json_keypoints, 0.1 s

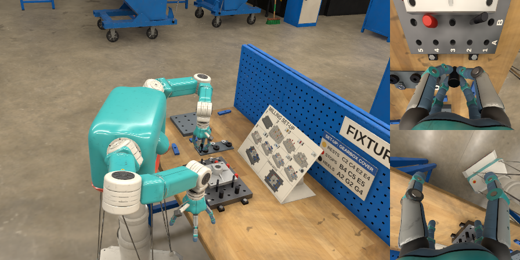R 289 -357 166, -1 0 -100, -17 98 0, 126, tips 0 -73 123, 72 0 123, 0 72 123, -72 0 123. L 300 200 96, 0 0 -100, -30 -96 0, 15, tips 0 13 123, 14 0 123, 0 -15 123, -14 0 122. Base. Camera 287 -1224 1079, -1 85 -53, 100 5 6
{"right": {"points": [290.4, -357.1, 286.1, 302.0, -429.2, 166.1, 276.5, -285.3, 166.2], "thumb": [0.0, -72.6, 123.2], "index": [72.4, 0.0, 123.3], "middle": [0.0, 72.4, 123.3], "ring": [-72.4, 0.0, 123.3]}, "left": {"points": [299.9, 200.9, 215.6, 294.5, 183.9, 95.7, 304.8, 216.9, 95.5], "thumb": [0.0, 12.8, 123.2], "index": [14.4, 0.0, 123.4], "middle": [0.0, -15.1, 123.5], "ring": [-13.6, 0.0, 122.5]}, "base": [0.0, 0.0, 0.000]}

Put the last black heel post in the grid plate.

{"right": {"points": [290.2, -357.3, 286.0, 301.7, -429.3, 165.9, 276.3, -285.4, 166.1], "thumb": [0.0, -72.5, 123.2], "index": [72.3, 0.0, 123.3], "middle": [0.0, 72.3, 123.3]}, "left": {"points": [291.5, 153.1, 206.4, 288.2, 142.5, 86.4, 294.2, 162.0, 86.3], "thumb": [0.0, 1.2, 117.4], "index": [-3.6, -1.0, 113.4], "middle": [2.0, 2.9, 113.5], "ring": [0.4, -1.0, 114.3]}, "base": [-0.1, 0.2, 0.000]}
